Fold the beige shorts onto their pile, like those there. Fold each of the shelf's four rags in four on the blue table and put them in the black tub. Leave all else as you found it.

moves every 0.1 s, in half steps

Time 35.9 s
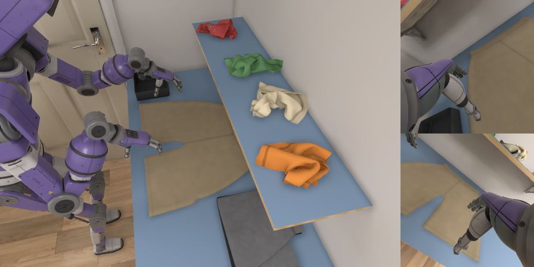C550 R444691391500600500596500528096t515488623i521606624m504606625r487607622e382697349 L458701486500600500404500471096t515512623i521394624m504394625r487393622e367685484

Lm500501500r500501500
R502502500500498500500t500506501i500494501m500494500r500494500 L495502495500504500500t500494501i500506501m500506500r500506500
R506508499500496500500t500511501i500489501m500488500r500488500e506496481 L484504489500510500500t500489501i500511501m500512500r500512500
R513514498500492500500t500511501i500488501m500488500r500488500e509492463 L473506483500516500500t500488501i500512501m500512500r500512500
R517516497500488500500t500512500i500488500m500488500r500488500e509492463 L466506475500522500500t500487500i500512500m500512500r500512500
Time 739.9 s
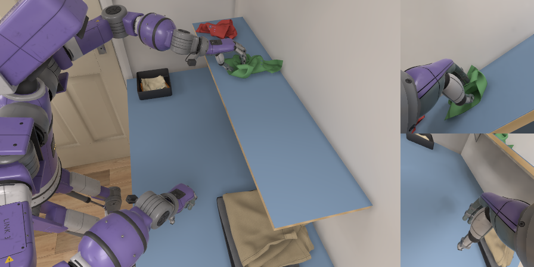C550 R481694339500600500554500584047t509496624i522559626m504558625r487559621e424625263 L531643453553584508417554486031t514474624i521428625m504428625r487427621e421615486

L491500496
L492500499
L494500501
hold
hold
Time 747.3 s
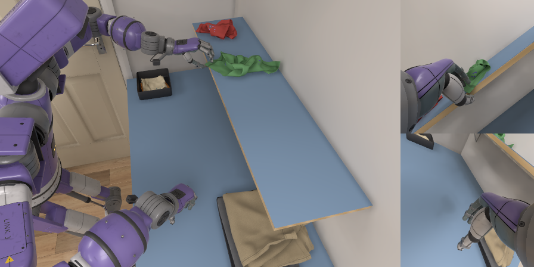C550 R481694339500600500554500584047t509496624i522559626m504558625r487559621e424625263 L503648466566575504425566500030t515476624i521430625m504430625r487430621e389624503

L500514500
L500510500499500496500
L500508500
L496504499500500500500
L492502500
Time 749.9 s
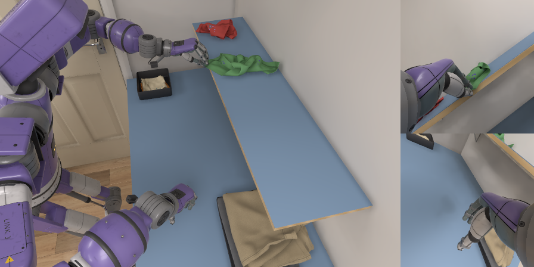C550 R481694339500600500554500584047t509496624i522559626m504558625r487559621e424625263 L502647466570572503428570501000t515461626i521448626m503450627r487452622e386625504

Lt501488496i499507497m501505497
Lt501483494i499509497m501507497
Lt502480493i499510496m501507497
hold
hold
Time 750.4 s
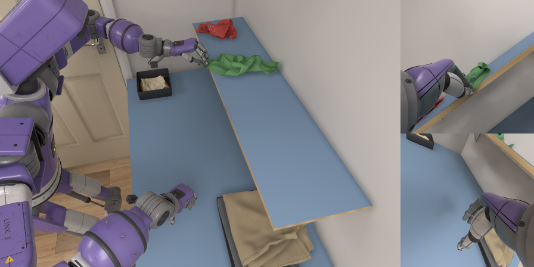C550 R481694339500600500554500584047t509496624i522559626m504558625r487559621e424625263 L502647466570572503428570501000t515460625i522448626m504451627r487453622e386626504

R500500502502504502500t506503500i499506500m500507500r500507500 L498490500500500502500
R501502506505508507500t506509500 L494480499501500506500
R502504513506512509500t505510500 L488470498500500508500e493470503
R501504516508514512500t501511500 L484462497500500510500
R500506520510516512500t500513500 L478456496500500512500
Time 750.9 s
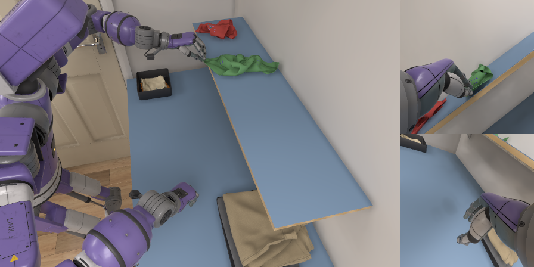C550 R481695342493600506562500579042t515508624i521565626m504565625r487566621e425626264 L499640465565576503424565501000t515460625i522448626m504451627r487453622e385620504

R500506522512516512500t500516500 L475454493499500514500
R498506522512516510500t500516500 L475452491499498514500
R498504524514516511500t500505499i500498499m500499499 L476452489497496514500
R498506524514516511500t501514497i500491498m500496499 L474452487497498514500
R498506524513516508500t500504500i500501500m500501500 L474454485499498514500
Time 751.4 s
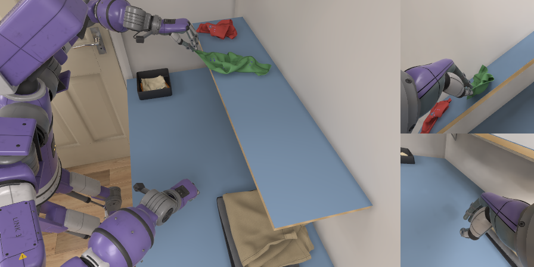C550 R480696349484597520573498568019t515528623i521560624m504563624r487566621e428628265 L491628462554584503416554499000t515460625i522448626m504451627r487453622e383613504

R497506526513516508500t501508499i500498499m500499500 L472454485499498514500
R497504528513516508500t501516496i500494498m500496499 L471456482498498512500
R496504530515516509500t500499501i500503501m500501501 L469460482497496514500
R494506531515516509500 L467466480497496516500e501470496
R494506531515516507500t499490503m500504501 L466476477499498514500
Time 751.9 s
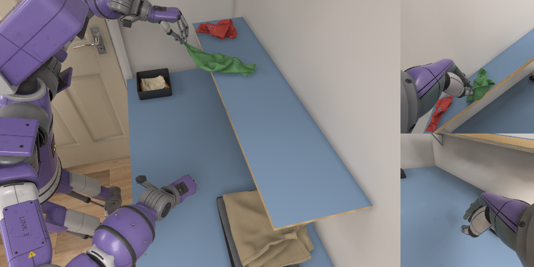C550 R479698358481592535583496556019t515531624i521564626m504565625r487566621e430630267 L482617457543590502410543495000t515460625i522448626m504451627r487453622e384606503

R496506530517516507500i500502500 L464486477499496514500
R496508530519516508500 L462492475497496514500
R494506531519516508500 L461494470497496514500
R494506531519516506500 L459496468499494514500
R494506529519518506500 L462496466499496516500
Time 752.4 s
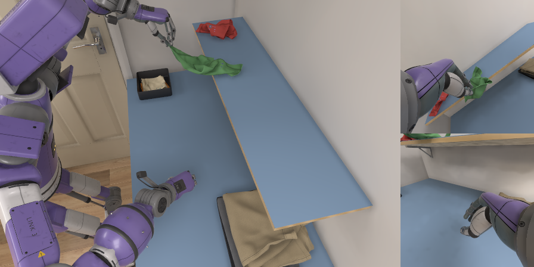C550 R478699367482583553591493541022t515528625i521565625m504566625r487566621e431636268 L471616449531595503405531491000t515460625i522448626m504451627r487453622e386601502

R494506531519518506500 L467496467499496516500
R494506533519516506500 L473500471499496514500
R493506537517516505500 L480504474500496512500
R490506541517516505500 L486514475498498512500
R491504539518514503500 L492530478498500512500e513494494
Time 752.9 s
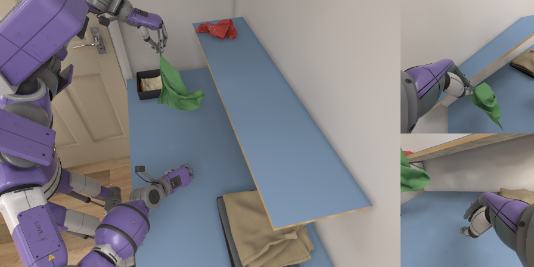C550 R476700378487571569596492526022t515528625i521565625m504566625r487566621e430647271 L464618442519598502403519488000t515460625i522448626m504451627r487453622e391597499

R491504537514514501500 L493546482498500510500e509500498
R491502535512512500500 L496552487499500508500
R493502529510510500500e491536517 L498552489499500506500
R493504525510508502500e493532515 L500552492499500506500
R494502521508508501500 L500546492
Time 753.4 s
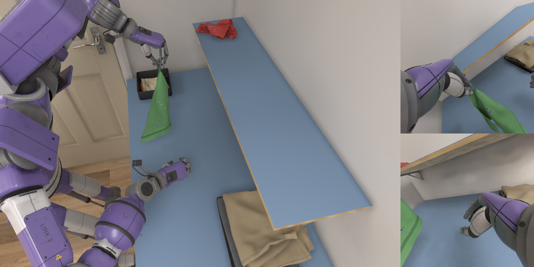C550 R474701386493563577598491516022t515528625i521565625m504566625r487566621e427659276 L463632439512599501402512487000t515460625i522448626m504451627r487453622e393599499

R495502515506506501500 L501536494499500504500
R496500511504504501500 L501528496
R497502506502502500500
L500504500
R500500500
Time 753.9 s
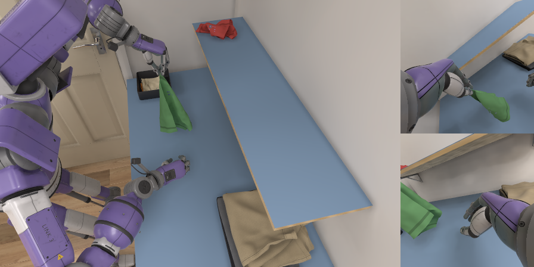C550 R473701388495561579599491513022t515528625i521565625m504566625r487566621e425663278 L463637438511599501401511487000t515460625i522448626m504451627r487453622e395601499

hold
hold
hold
hold
hold
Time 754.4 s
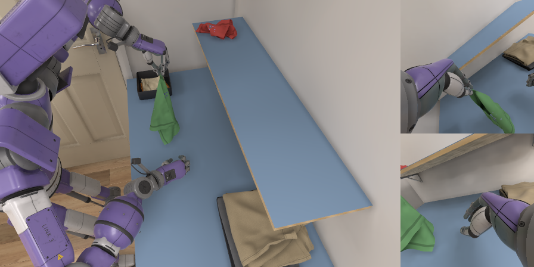C550 R473701388495561579599491513022t515528625i521565625m504566625r487566621e425663278 L463637438511599501401511487000t515460625i522448626m504451627r487453622e395601499

hold
hold
hold
hold
hold
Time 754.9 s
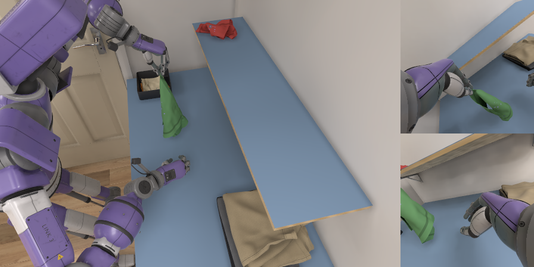C550 R473701388495561579599491513022t515528625i521565625m504566625r487566621e425663278 L463637438511599501401511487000t515460625i522448626m504451627r487453622e395601499

hold
hold
hold
hold
hold
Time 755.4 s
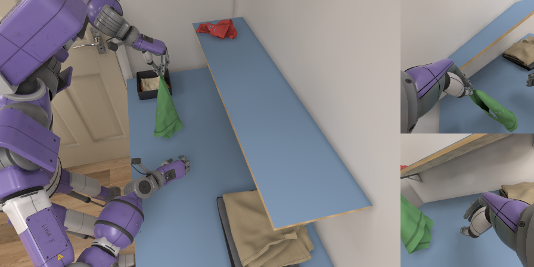C550 R473701388495561579599491513022t515528625i521565625m504566625r487566621e425663278 L463637438511599501401511487000t515460625i522448626m504451627r487453622e395601499

hold
hold
hold
hold
hold
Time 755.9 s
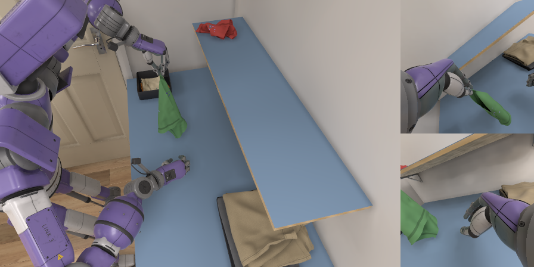C550 R473701388495561579599491513022t515528625i521565625m504566625r487566621e425663278 L463637438511599501401511487000t515460625i522448626m504451627r487453622e395601499

hold
hold
hold
hold
hold
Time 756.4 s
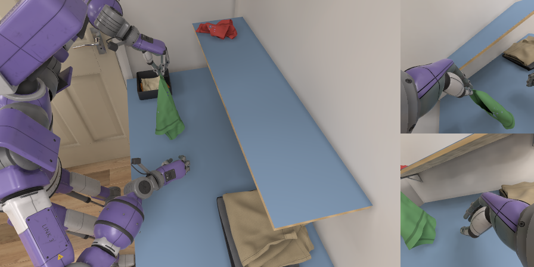C550 R473701388495561579599491513022t515528625i521565625m504566625r487566621e425663278 L463637438511599501401511487000t515460625i522448626m504451627r487453622e395601499

hold
hold
hold
hold
hold
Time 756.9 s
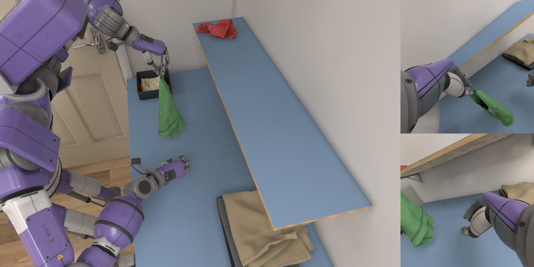C550 R473701388495561579599491513022t515528625i521565625m504566625r487566621e425663278 L463637438511599501401511487000t515460625i522448626m504451627r487453622e395601499

hold
hold
hold
hold
hold
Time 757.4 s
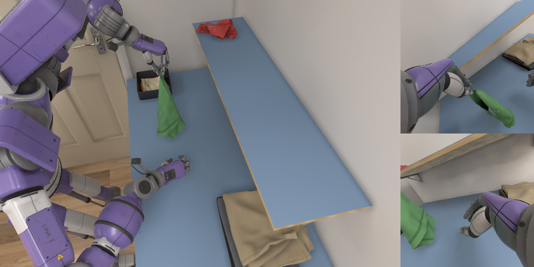C550 R473701388495561579599491513022t515528625i521565625m504566625r487566621e425663278 L463637438511599501401511487000t515460625i522448626m504451627r487453622e395601499

hold
hold
hold
hold
hold
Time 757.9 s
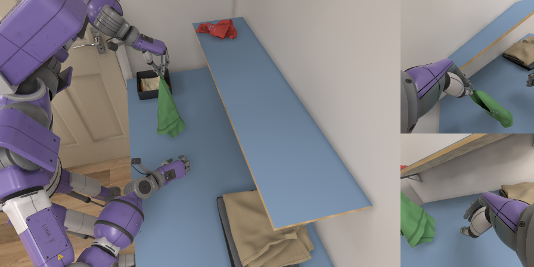C550 R473701388495561579599491513022t515528625i521565625m504566625r487566621e425663278 L463637438511599501401511487000t515460625i522448626m504451627r487453622e395601499

hold
hold
hold
hold
hold
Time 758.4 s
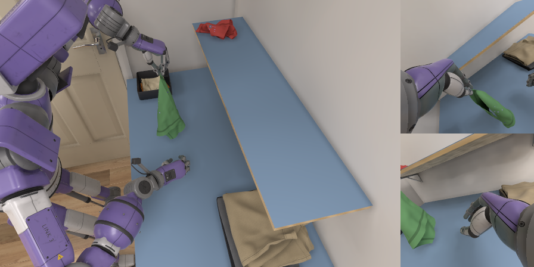C550 R473701388495561579599491513022t515528625i521565625m504566625r487566621e425663278 L463637438511599501401511487000t515460625i522448626m504451627r487453622e395601499

hold
hold
hold
hold
hold
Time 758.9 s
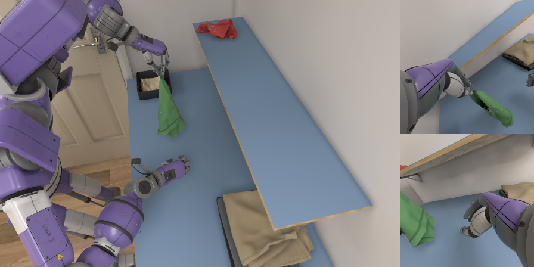C550 R473701388495561579599491513022t515528625i521565625m504566625r487566621e425663278 L463637438511599501401511487000t515460625i522448626m504451627r487453622e395601499

hold
hold
hold
hold
hold
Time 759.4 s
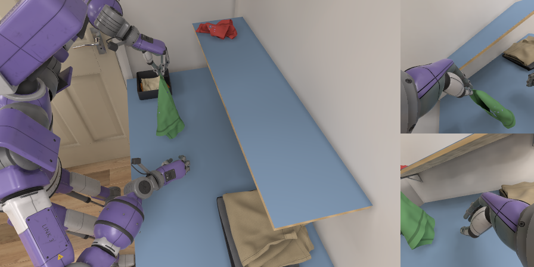C550 R473701388495561579599491513022t515528625i521565625m504566625r487566621e425663278 L463637438511599501401511487000t515460625i522448626m504451627r487453622e395601499

hold
hold
hold
hold
hold
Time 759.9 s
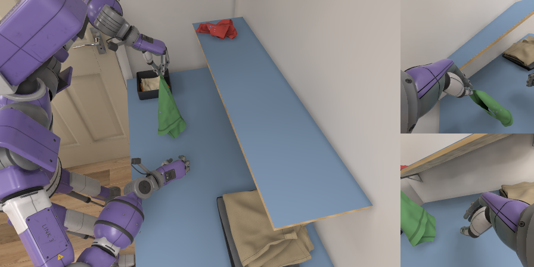C550 R473701388495561579599491513022t515528625i521565625m504566625r487566621e425663278 L463637438511599501401511487000t515460625i522448626m504451627r487453622e395601499

hold
hold
hold
hold
hold
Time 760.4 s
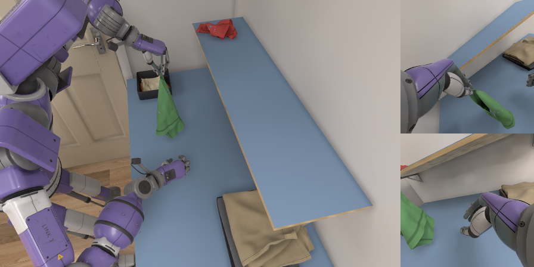C550 R473701388495561579599491513022t515528625i521565625m504566625r487566621e425663278 L463637438511599501401511487000t515460625i522448626m504451627r487453622e395601499

hold
hold
hold
hold
hold
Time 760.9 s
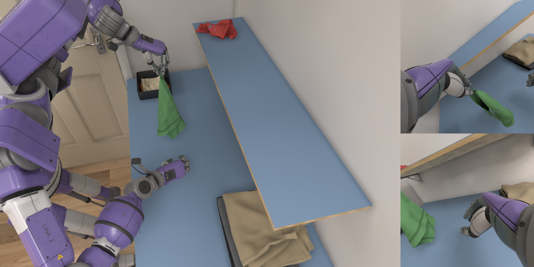C550 R473701388495561579599491513022t515528625i521565625m504566625r487566621e425663278 L463637438511599501401511487000t515460625i522448626m504451627r487453622e395601499

hold
hold
hold
R502500500500498500500 L500500500502506500500
R502498502500496500500 L500500500502510500500
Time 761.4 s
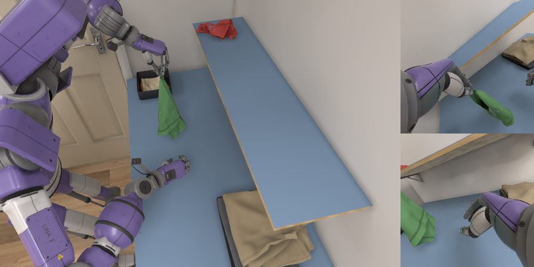C550 R474701388495561579599491514022t515528625i521565625m504566625r487566621e425663278 L463637438511599502401511490000t515460625i522448626m504451627r487453622e394601499

R504498503500494500500 L500500500500516500500
R504500503500492500500 L500500502500520502500
R506500503500490500500 L500500502500524502500
R506498503500490500500 L502500500500526500500
R506498503500492500500 L502500500502526500500
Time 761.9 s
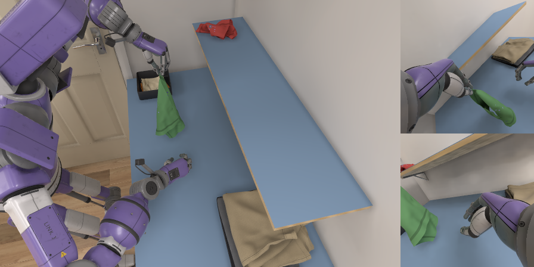C550 R475700389488561578597491521022t515528625i521565625m504566625r487566621e429660278 L463637438510600500401510511000t515460625i522448626m504451627r487453622e391604501

R506500503500492500500 L500500500502526502500
R507498503502490500500 L500500500500526502500
R507498503502490500500 L500500500500526500500e485500503
R506500503500490500500 L500500500502526500500
R506498503500490500500 L500498502502526502500
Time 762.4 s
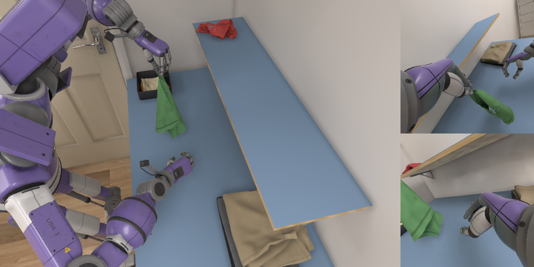C550 R476700390481560577595491530022t515528625i521565625m504566625r487566621e434656279 L463637438508600499407508536000t516460625i522448626m504451627r487453622e388605502

R506498503500490500500 L500500502502526502500
R505498505500490500500 L502500500500526502500
R505500505500490500500 L500500500500526502500
R505498505500490500500 L500500500502526500500
R507498503500490502500 L500500500502526500500
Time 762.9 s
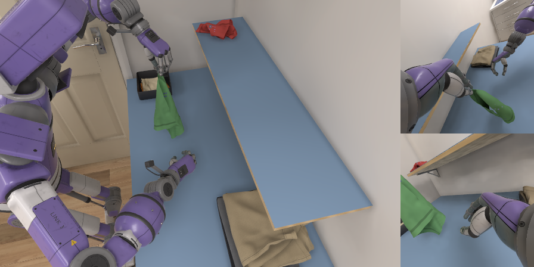C550 R477699391474560576592491539022t515528625i521565625m504566625r487566621e440650280 L463636438507600499419506558000t516460625i522448626m504451627r487453622e388607502

R507498503500490502500 L500500498500526502500
R506498503500490500500 L500500500500526502500
R505498505500490500500 L502500500502526502500
R505498505502490500500 L500500500502526502500
R506498503502490500500 L500502500502526502500
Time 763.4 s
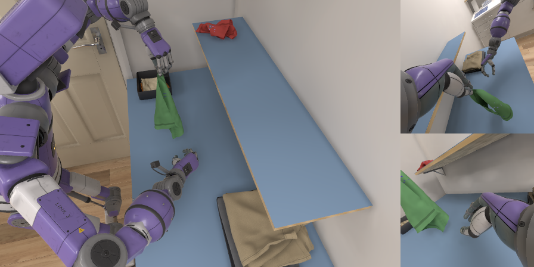C550 R478699392467559573588491547022t515528625i521565625m504566625r487566621e447642284 L463637438504600498435504576000t516459625i522448626m504451627r487453622e390608502

R506500503500490500500 L500500500502526500500
R507500503500490500500 L500498500502526500500
R507498505500492500500 L500500500502526502500
R505498505500492500500 L500502500502526502500
R505500505500490500500 L502500500500524502500e515496495
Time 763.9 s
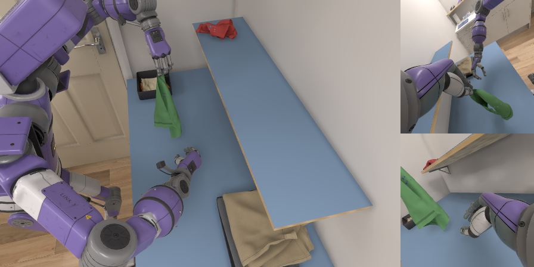C550 R480699393460559570583491555022t515528625i521565625m504566625r487566621e453635288 L463637438503600499456503590000t516459625i522448626m504451627r487453622e395610501

R506498503500490500500 L502500500500524502500
R506498503500490500500 L500500500502526500500
R506498503500490500500 L500500500502526500500
R505500505500490502500 L500500500502526502500
R507498505500490500500 L500500500502526502500
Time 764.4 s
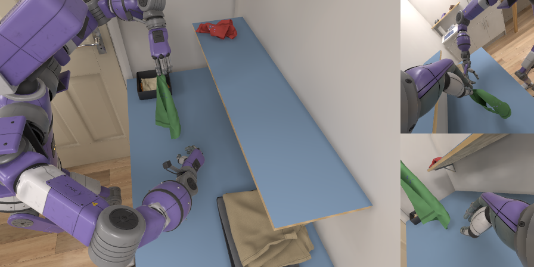C550 R481698394454559566578491562022t515528625i521565625m504566625r487566621e458630294 L463637438501600499479501598000t516459625i522448626m504451627r487453622e400609499

R505498505500490500500 L500500498502524502500
R504500503500492500500 L500500500502522502500
R504500503500494500500 L500500500502518500500
R504498503500496500500 L500500500502512500500
L500500500500508500500
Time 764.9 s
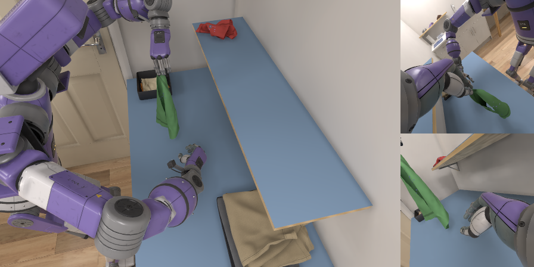C550 R482698395450559564574491567022t515528625i521565625m504566625r487566621e460628298 L463637438500600500496500600000t516459625i522448626m504451627r487453622e405610496

R500500500
hold
hold
hold
hold
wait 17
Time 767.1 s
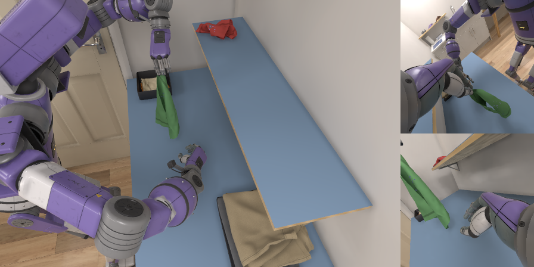C550 R482698395450559563574491567022t515528625i521565625m504566625r487566621e460628298 L463637438501600500497500600000t516459625i522448626m504451627r487453622e405610496

hold
hold
hold
R497496504
R497492507500500502500
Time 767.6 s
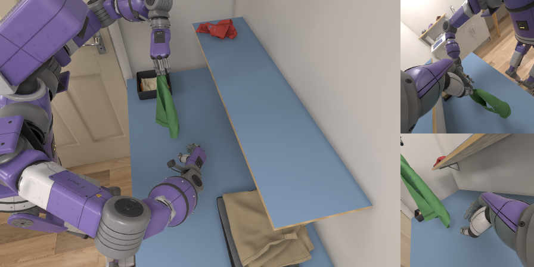C550 R482698395450559563574491567022t515528625i521565625m504566625r487566621e460628298 L463637438501600500497500600000t516459625i522448626m504451627r487453622e405610496

R495486513501500504500
R495482517501500504500
R493478517501502504500
R492478519501502504500
R492478519501502504500
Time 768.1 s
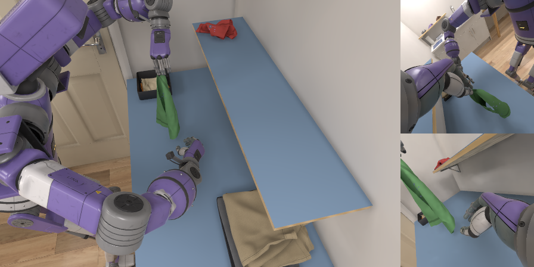C550 R480692400448556565575493566022t515528625i521565625m504566625r487566621e461625299 L463637438501600500497500600000t516459625i522448626m504451627r487453622e405610496

R492476521501502504500
R492478519501502504500
R490478519501502504500
R492476521499502504500
R492476521499500504500
